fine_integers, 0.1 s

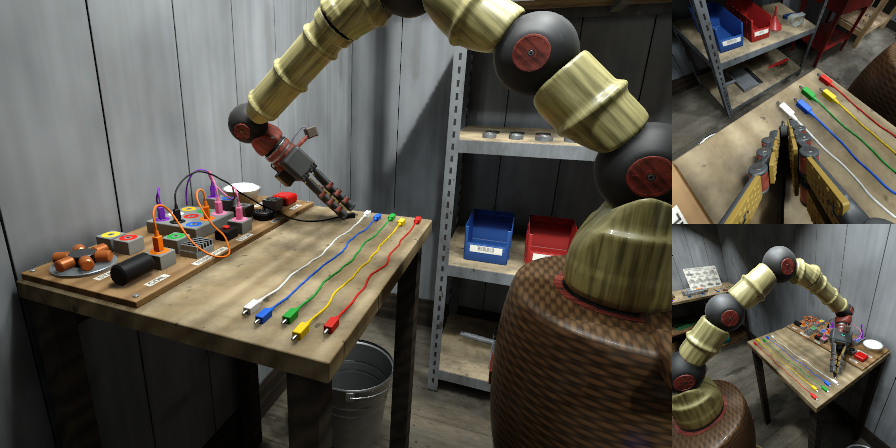R 567 -173 27, -60 -40 -69, -71 67 22, 11. Base. Camera 191 737 310, 37 -87 -31, -92 -39 0
56661,-17263,2681,10207,-21064,1356,1095,0,0,0

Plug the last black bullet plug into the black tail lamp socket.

57016,-17538,4608,10556,-22140,1076,8,-9,1,1
